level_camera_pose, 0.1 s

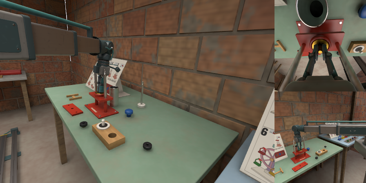R -193 231 731, -11 99 -9, 64 0 -77, 12. Base. Camera 353, 2 30 95, 100 -5 0
R452558433489599491564500423012 B500500500

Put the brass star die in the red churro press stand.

R451559432489599491564500423000
